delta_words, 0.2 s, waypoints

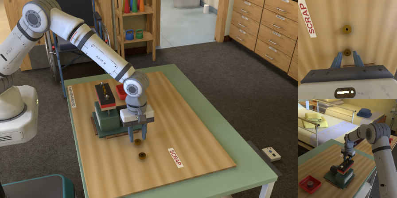R -43 702 835, -1 100 0, -95 -1 -31, 36. Base. Camera 746, 0 54 84, 100 0 0

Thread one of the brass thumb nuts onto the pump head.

R down 18 tipaway 0 B500500500
